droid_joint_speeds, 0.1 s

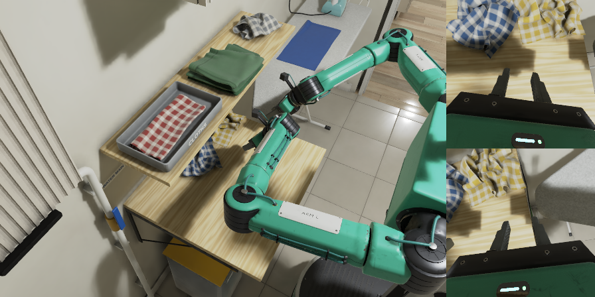R joints 83 58 -97 116 -133 59 -105, 630 -268 98, 60 7 -80, -4 -99 -11, 40. L joints 85 10 -99 96 47 -77 79, 630 -78 98, 59 -5 -81, -24 -97 -11, 40. Torso joints 670. Base. Camera 285 716 1110, 32 -55 -77, -87 -50 -1

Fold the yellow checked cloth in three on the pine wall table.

[-0.06, -0.24, -0.12, -0.56, 0.05, -0.29, -0.59, 0.63, -0.21, -0.21, 0.04, -0.65, -0.03, 0.28, 0.07, 0.64, 0.011, 0.000, 0.000, 0.00]
